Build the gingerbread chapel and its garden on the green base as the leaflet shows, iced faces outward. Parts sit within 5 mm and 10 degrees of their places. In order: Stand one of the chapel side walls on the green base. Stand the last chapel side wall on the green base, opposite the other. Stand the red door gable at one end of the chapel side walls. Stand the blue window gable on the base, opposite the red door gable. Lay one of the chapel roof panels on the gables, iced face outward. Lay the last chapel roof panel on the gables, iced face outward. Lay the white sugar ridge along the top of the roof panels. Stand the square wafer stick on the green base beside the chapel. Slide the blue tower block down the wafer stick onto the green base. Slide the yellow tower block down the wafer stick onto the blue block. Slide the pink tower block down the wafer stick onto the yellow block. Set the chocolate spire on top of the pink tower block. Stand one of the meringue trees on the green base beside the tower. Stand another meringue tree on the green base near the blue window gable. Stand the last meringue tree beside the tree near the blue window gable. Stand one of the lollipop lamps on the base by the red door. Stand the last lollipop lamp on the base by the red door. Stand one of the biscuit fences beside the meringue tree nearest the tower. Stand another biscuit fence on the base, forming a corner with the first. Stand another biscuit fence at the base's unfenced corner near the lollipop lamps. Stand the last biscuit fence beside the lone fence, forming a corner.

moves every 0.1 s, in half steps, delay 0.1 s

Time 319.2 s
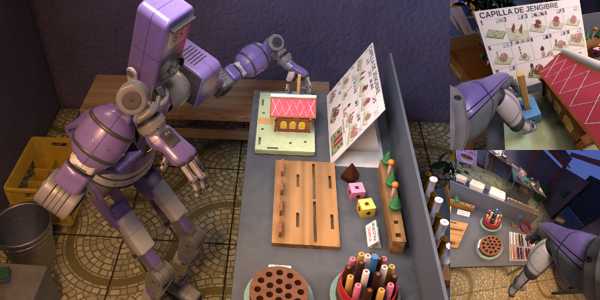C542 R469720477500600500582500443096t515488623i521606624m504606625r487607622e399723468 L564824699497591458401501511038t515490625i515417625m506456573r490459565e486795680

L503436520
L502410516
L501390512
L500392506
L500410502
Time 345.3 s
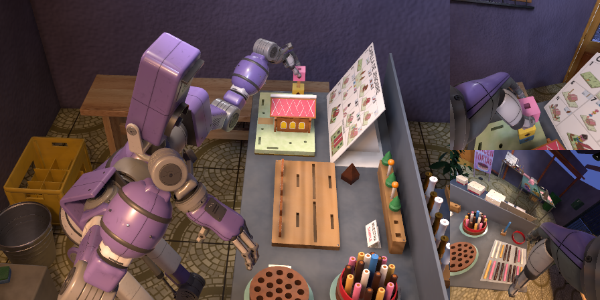C542 R494720425500600500592500460096t515488623i521606624m504606625r487607622e427723403 L563798698557582493488500401025t515481624i516427625m506455563r490457556e489791623

L500544500
L500536500
L500524500
L500510500
L500504500
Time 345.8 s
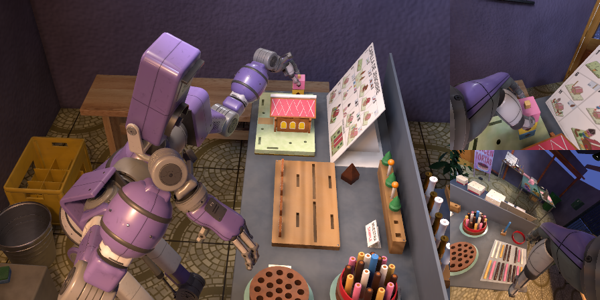C542 R494720425500600500592500460096t515488623i521606624m504606625r487607622e427723403 L563806698557582493488500401025t515481624i516427625m506455563r490457556e489794621

hold
hold
L500498500t501490498i500509498
L500496500t500497500i500503500
Lt500501500i500499500
Lt500501500i501499500
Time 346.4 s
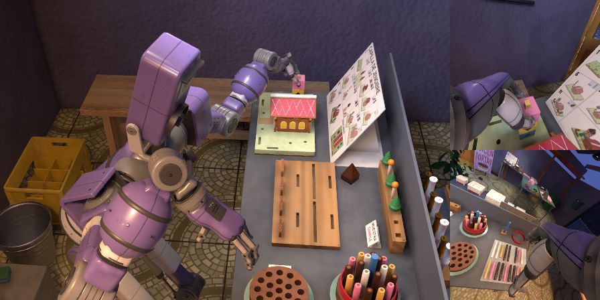C542 R494720425500600500592500460096t515488623i521606624m504606625r487607622e427723403 L563806698557582493488500401026t515482624i515426626m506455563r490457556e489794621

Lt500502500i500499500
Lt500502500i500498500
Lt500505500i500494500m500500502r500501502
Lt500507500i500492500m500501506r500501505
Lt500505500r500501505
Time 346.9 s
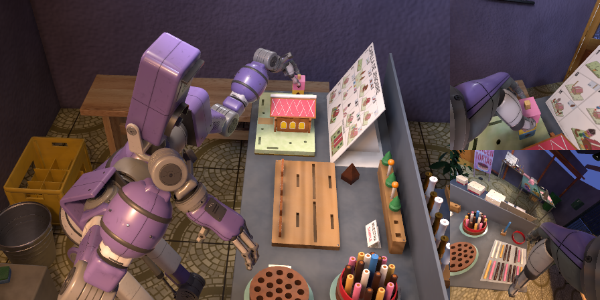C542 R494720425500600500592500460096t515488623i521606624m504606625r487607622e427723403 L563806698557582493488500401033t515486625i515421626m506455564r490457557e489794621

Lm500500506r500501505
L498498500m500500506r500501505e493498506
L488482501r500501504
L478466502r500501503
L474456494m500500501
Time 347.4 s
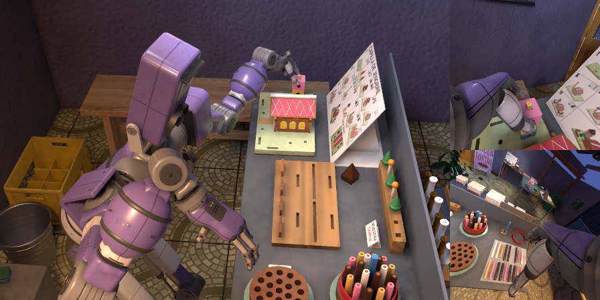C542 R494720425500600500592500460096t515488623i521606624m504606625r487607622e427723403 L561803698557582494488500401039t515490625i515417626m506456573r490459565e487794622

L480454480500498502500t500497500i500502500m500500501
L500458442499490502500t500496500i500505500
L519466404498478500500t500496500
L532482382500466500500t500496500i500505500
L537496371500458500500t500496500i500505500
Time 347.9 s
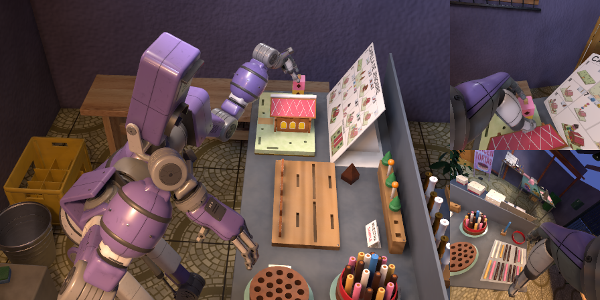C542 R494720425500600500592500460096t515488623i521606624m504606625r487607622e427723403 L560793684557582500500500400033t515487625i515421626m506456574r490460566e487798619

L542508367498454500500
L543516371498454500500t500501500i500501500
L544522373500454500500t500496499i500505499m500500499
L542526376500452500500t500498500i499500500m499500500
L544532373498452500500t500497500i500503500m499500500e575504382
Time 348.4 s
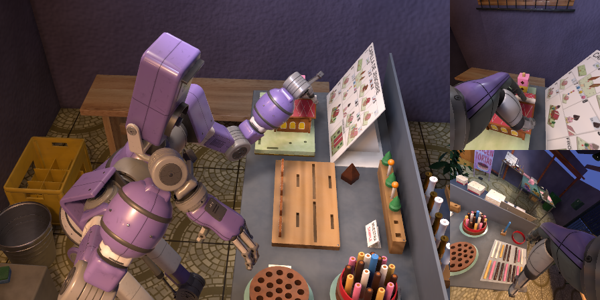C542 R494720425500600500592500460096t515488623i521606624m504606625r487607622e427723403 L571796650552582524542500409026t515483624i515427625m506456574r490460566e498805602

L544534375500456500500i500498500m500500501e578498346
L546536373500466500500e561488338
L544536375500480500500e539482362
L545540377500490500500e519484396
L541542386
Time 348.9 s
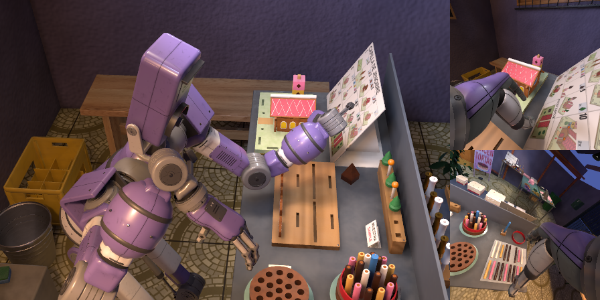C542 R494720425500600500592500460096t515488623i521606624m504606625r487607622e427723403 L582806617542582538568500426025t515481624i515425625m506456575r490460566e514803566

L541544388
L542546390
L538542416
L531538444
L518522473
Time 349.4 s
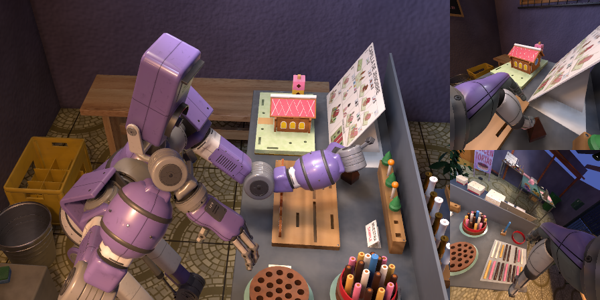C542 R494720425500600500592500460096t515488623i521606624m504606625r487607622e427723403 L593817591542582540568500427025t515481624i515425625m506456575r490460566e517798550

L506508490
hold
hold
L506512507
L513524511
L516528514
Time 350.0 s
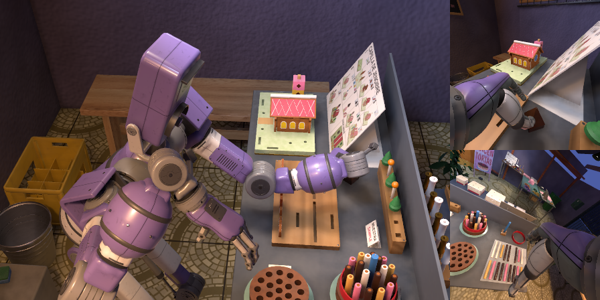C542 R494720425500600500592500460096t515488623i521606624m504606625r487607622e427723403 L594820589542582539568500427025t515481624i515425625m506456575r490460566e519796549

L514528513t500497500i500502500
L514526513t500495500i500504500
L513522511t500495500
L508516508t500495500i500504500
Lt500496500i500504500
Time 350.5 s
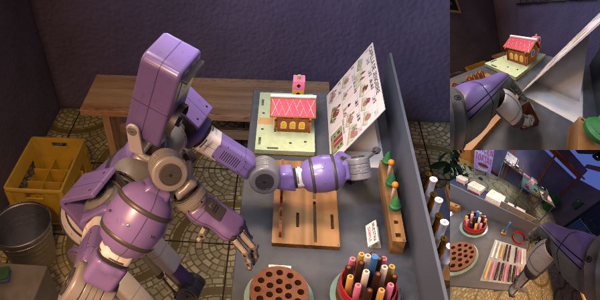C542 R494720425500600500592500460096t515488623i521606624m504606625r487607622e427723403 L598828592542582539568500427020t515477624i515428625m506456575r490460566e521793552

Lt500496500i500504500
L500500500t499496500i499504500
Lt499496500i499504500
Lt500495500i500504500
Lt500499500i500501500
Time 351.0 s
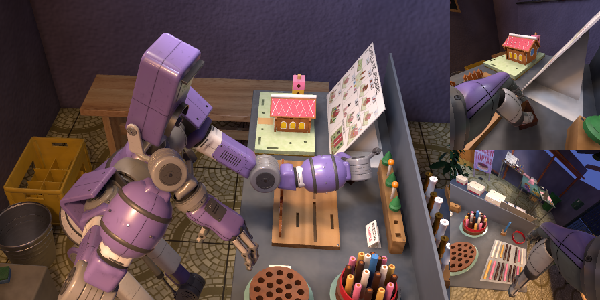C542 R494720425500600500592500460096t515488623i521606624m504606625r487607622e427723403 L599828593542582539568500427012t515472625i515433625m506456575r490460566e522793553

Lt501494498i501506498m500500499
Lt501489497i502511497m500500497r500500497
Lt501484495i502515495
Li502515496m500500497r500500497
L500496500t501484495m500500497r500500497
L500490500i502515495m500500497
L500486500t502484495i503516495m500500497r500500497
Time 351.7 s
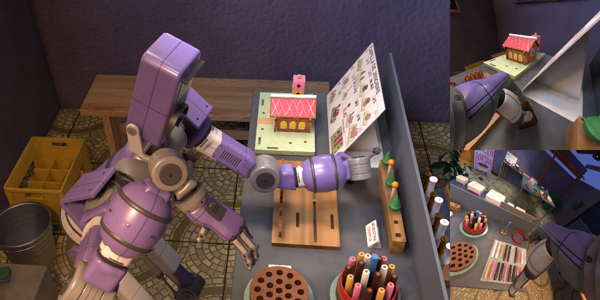C542 R494720425500600500592500460096t515488623i521606624m504606625r487607622e427723403 L599828593542582539568500427009t515469624i515435625m506456570r490459561e522793553

L500484500m500500497r500499497
L497478497t502483495i502516495m500500497
L493470496m500500497r500499497
L483456496500504500500
L475444498500508500500m500500497r500499498
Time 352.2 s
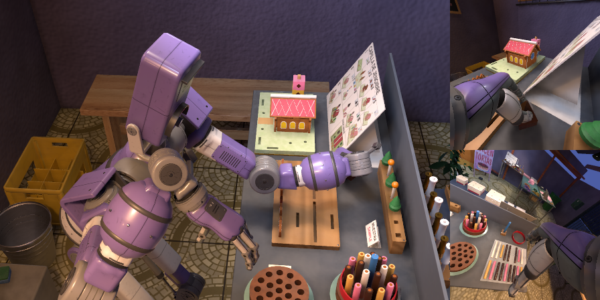C542 R494720425500600500592500460096t515488623i521606624m504606625r487607622e427723403 L598822592542582538568500427009t515469624i515436625m507456566r490458557e521793552

L468434504500514502500
L462430514502520501500
L459426525502526500500
L459430533500528500500
L460436545500528500500
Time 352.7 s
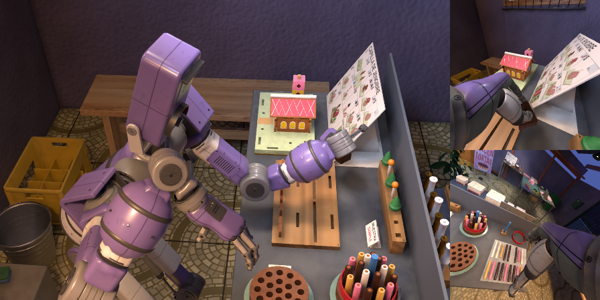C542 R494720425500600500592500460096t515488623i521606624m504606625r487607622e427723403 L588803595548582530553500415009t515469624i515436625m507456563r490458556e514802552

L460440554502528500500
L464448561502528500500
L466454567500528502500
L469458572500530502500
L470462576500530500500e504496538
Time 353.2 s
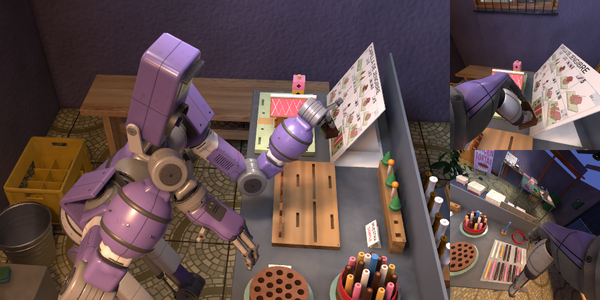C542 R494720425500600500592500460096t515488623i521606624m504606625r487607622e427723403 L578789611555582516528500404009t515469624i515435625m507456563r490458556e511806562

L473468579500528500500e511488520
L474472583500528500500e516484523
L478480582502528500500e513484542
L479482586502528500500e510484562
L481484586500522500500
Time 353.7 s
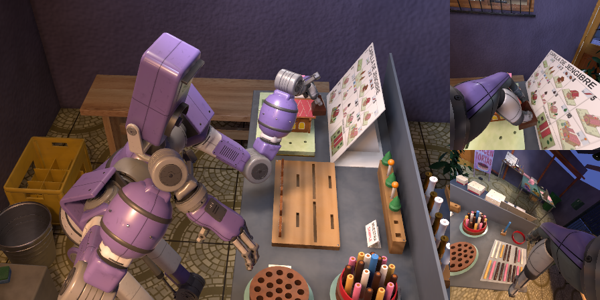C542 R494720425500600500592500460096t515488623i521606624m504606625r487607622e427723403 L572781632557582501501500400009t515469624i515435625m507456563r490458556e514803572

L483486587500516500500
L485490586500510500500
L487494584
L487496586
L488498584502500500500
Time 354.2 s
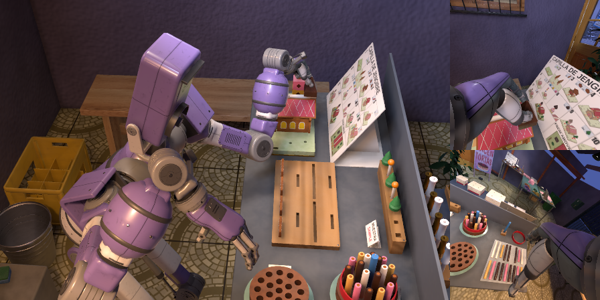C542 R494720425500600500592500460096t515488623i521606624m504606625r487607622e427723403 L567779655556582494490499401009t515469624i515435625m507456563r490458556e516797589

L489500587
L491502587
L493504586
L495506586
L497508585
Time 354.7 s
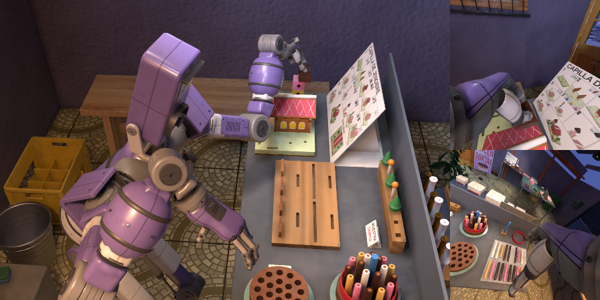C542 R494720425500600500592500460096t515488623i521606624m504606625r487607622e427723403 L565779679556582494489500401009t515469624i515435625m507456563r490458556e514789603

L499510583
L500514579
L502518572
L505522552
L507522533
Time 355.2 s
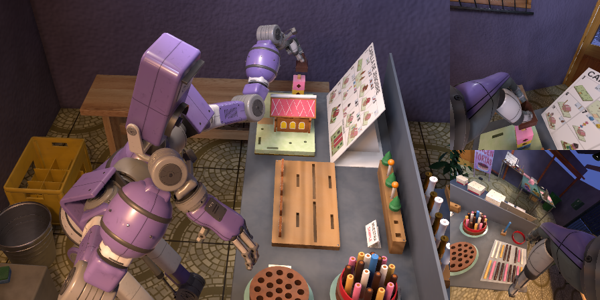C542 R494720425500600500592500460096t515488623i521606624m504606625r487607622e427723403 L565783701556582493489500401008t515469624i515435625m507456563r490458556e510777618

L504516515
hold
hold
L500500500
L500500498
L493504487500500498500
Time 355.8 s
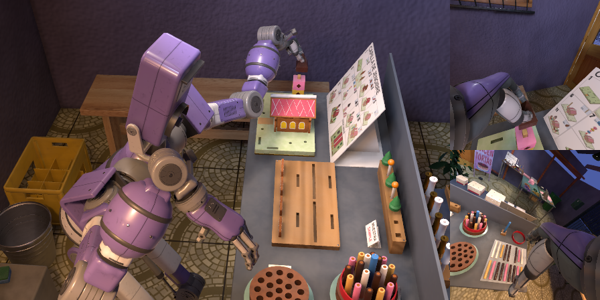C542 R494720425500600500592500460096t515488623i521606624m504606625r487607622e427723403 L566785703556582494489500401008t515469624i515435625m507456563r490458556e509777619

L488506476
L487510472500502498500
L488514476500502498500
L494512485500502498500
L499508494
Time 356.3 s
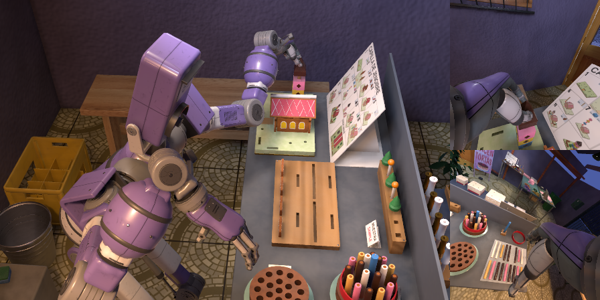C542 R494720425500600500592500460096t515488623i521606624m504606625r487607622e427723403 L563787698558581494489500401008t515469624i515435625m507456563r490458556e510783614

L500506500
L500506500
hold
hold
hold
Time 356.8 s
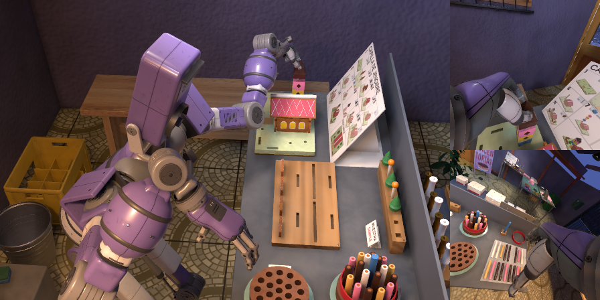C542 R494720425500600500592500460096t515488623i521606624m504606625r487607622e427723403 L563789697558581493488500401008t515469624i515435625m507456563r490458556e510784613

L500504500
L500510500
L500514500
L500514500500498500500
L500510500
hold
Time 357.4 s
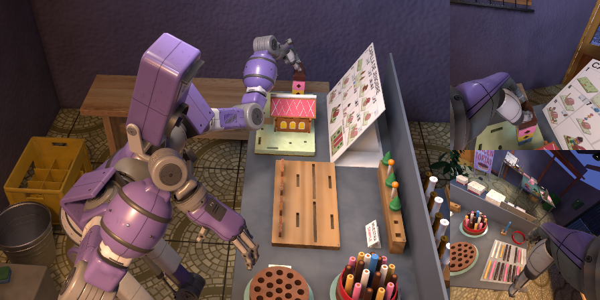C542 R494720425500600500592500460096t515488623i521606624m504606625r487607622e427723403 L563792697558581493489500401008t515469624i515435625m507456563r490458556e510786612

hold
L500498500t502488496i502512496m500499500
Lt501496499i501504499
Lt500501500i500499500m500501500
L500498502t500501500i500499500m500501500
Lt500502500i500498500
Lt500502500i500498500
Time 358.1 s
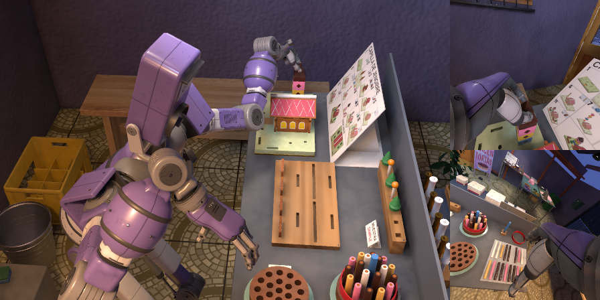C542 R494720425500600500592500460096t515488623i521606624m504606625r487607622e427723403 L563792697558581494489500401011t515471624i515434625m507456563r490458556e510786612

Lt500507500i500494500m500500502r500501502
Lt500509500i500492500m500500506r500501505
Li500494500m500500508r500502506
Lr500502506
L498498499m500500505r500501505
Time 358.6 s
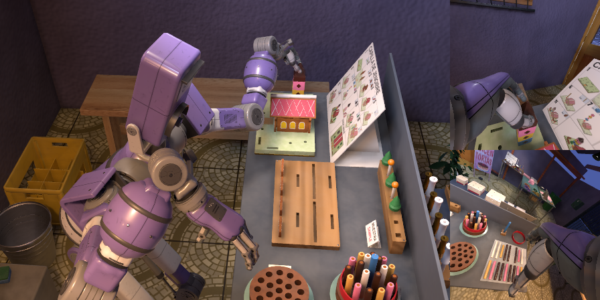C542 R494720425500600500592500460096t515488623i521606624m504606625r487607622e427723403 L563792698558581494489500401023t515480624i515426625m507457568r490459560e510786612

L488484501r500500504
L478468502m500500503
L472460503
L471456499
L475448482
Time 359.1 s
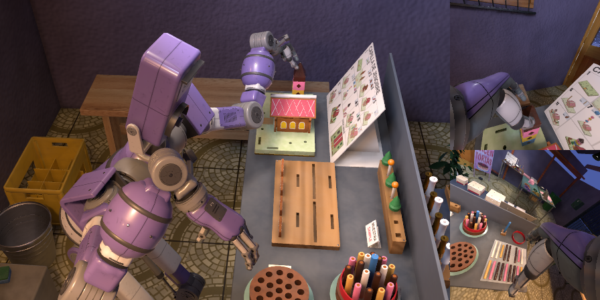C542 R494720425500600500592500460096t515488623i521606624m504606625r487607622e427723403 L559786698558581494489500401025t515481624i515425625m507457574r490460566e509784614

L479438458t500501500i500499500
L491444424498498500500
L502454396498496499500
L513472381500496498500
L519484375500494498500
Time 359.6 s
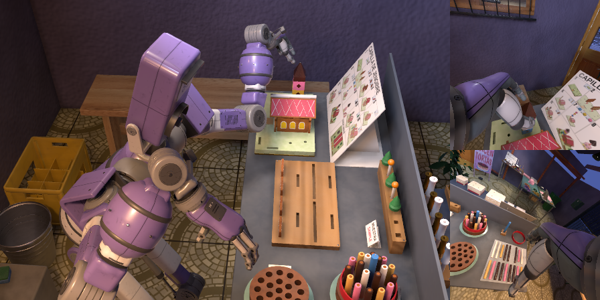C542 R494720425500600500592500460096t515488623i521606624m504606625r487607622e427723403 L555772683559581495491500400026t515482624i515425625m507457574r490460566e512786609

L523496374497494497500
L528502375497494495500
L531510379497494497500
L535518378497494497500
L538522383499496496500
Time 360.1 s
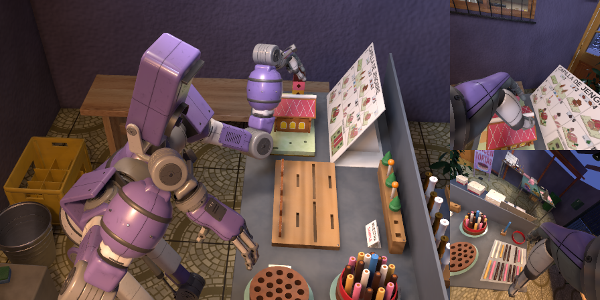C542 R494720425500600500592500460096t515488623i521606624m504606625r487607622e427723403 L561771650562578499498500400027t515482624i515425625m507457574r490460566e516797589

L542526384499498496500e484534423
L545532385499500496500e479532425
L547536387499500496500e476528424
L551540394499502496500e475524428
L556544397499504496500e473520435
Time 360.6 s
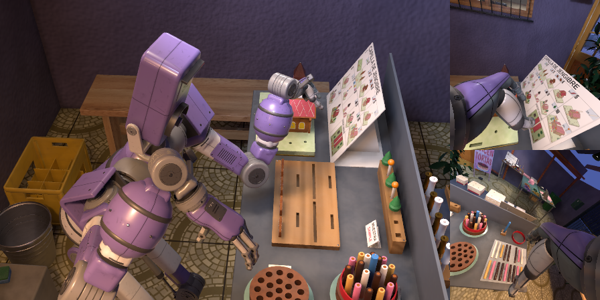C542 R494720425500600500592500460096t515488623i521606624m504606625r487607622e427723403 L572778619565576500501500400027t515482624i515425625m507457574r490460566e512806567

L561550402499506496500e470520454
L565552409499508494500e470522497
L571556422500508494500e477520541
L578564434501508496500e488512557
L587572453499508496500e503498536
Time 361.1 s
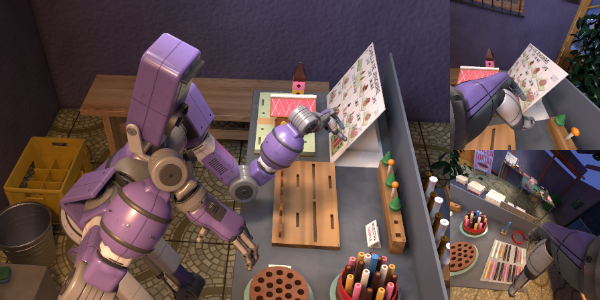C542 R494720425500600500592500460096t515488623i521606624m504606625r487607622e427723403 L590791594568573497496500400027t515482624i515425625m507457574r490460566e504811562

L591572477499508496500e515490511
L596568504499508496500e526482512
L590562530e532474521
L574548545
L550532543500502498500
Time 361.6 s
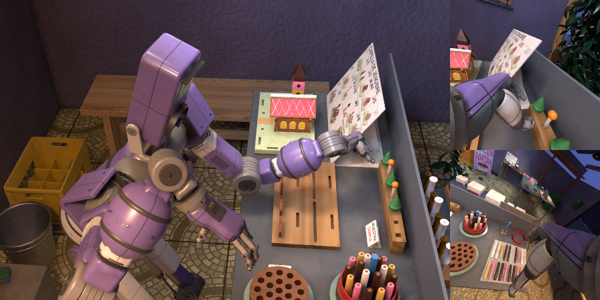C542 R494720425500600500592500460096t515488623i521606624m504606625r487607622e427723403 L614810589570572493490500400027t515482624i515425625m507457574r490460566e509808568

L525516526
L507504511
hold
hold
hold
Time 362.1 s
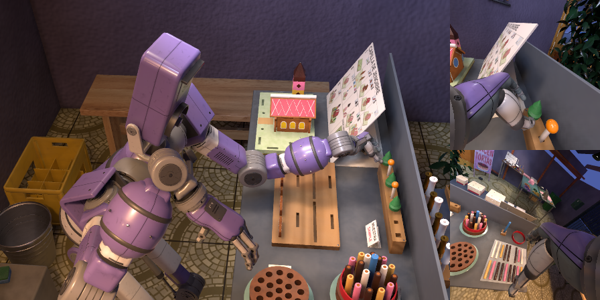C542 R494720425500600500592500460096t515488623i521606624m504606625r487607622e427723403 L621815595570571493489500401027t515482624i515425625m507457574r490460566e513805570

hold
L500498502
hold
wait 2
L514512498
L528526497t500497500i500502500
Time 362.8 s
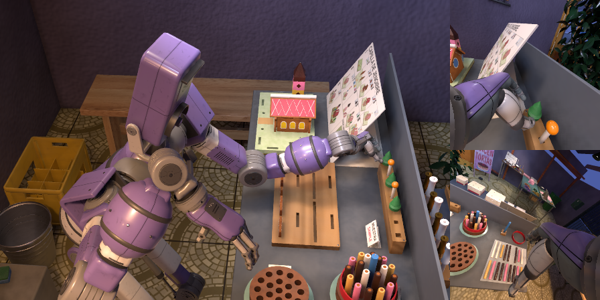C542 R494720425500600500592500460096t515488623i521606624m504606625r487607622e427723403 L621814595570571493489500401027t515482624i515425625m507457574r490460566e513805571

L534534495t500495500i500504500
L530530496t500495500i500504500
L518518497t500495500i500504500
L506506499t500496500i500504500
L502502500t500496500i500504500
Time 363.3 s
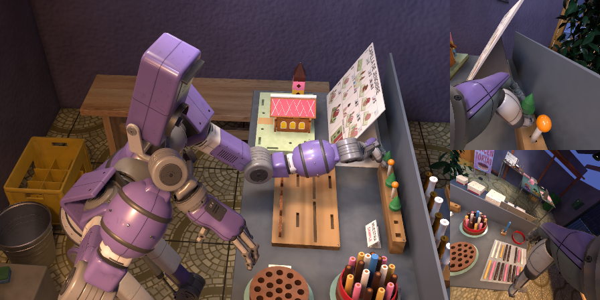C542 R494720425500600500592500460096t515488623i521606624m504606625r487607622e427723403 L628821594570571493489500401019t515477624i515428625m507457574r490460566e517800570

Lt500499500i500501500
Lt500495499i500505499m500500498r500500498
Lm500500497r500500497
Lt500494499i501507499m500500497
Lm500500497r500500497
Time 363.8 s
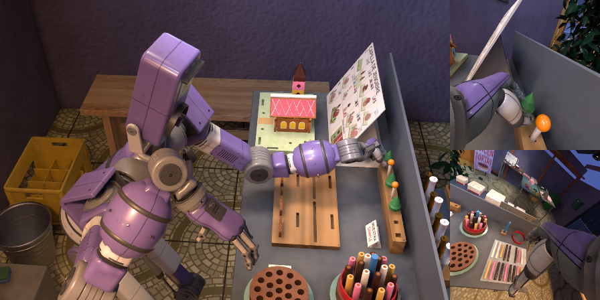C542 R494720425500600500592500460096t515488623i521606624m504606625r487607622e427723403 L628821594570571493489500401017t515475624i515430625m507456573r490460564e517800570

Li501506499m500500497r500500497
Lt500494499m500500497
hold
L500502498m500500497r500499498
hold
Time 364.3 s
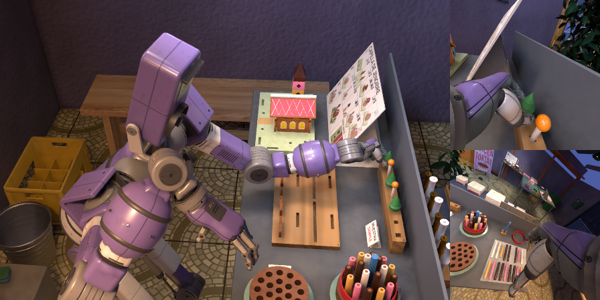C542 R494720425500600500592500460096t515488623i521606624m504606625r487607622e427723403 L628822594570571493489500401017t515475625i515431625m507456568r490459560e517800570

hold
hold
L500486500
L500472500
L497460497
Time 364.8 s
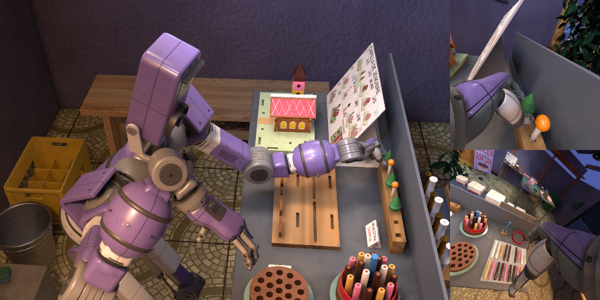C542 R494720425500600500592500460096t515488623i521606624m504606625r487607622e427723403 L628820594570571493489500401017t515475625i515431625m507456566r490459559e517800570

L487458491
L469456485500498500500
L450452484502496501500
L439448489502494501500
L433448497505494503500
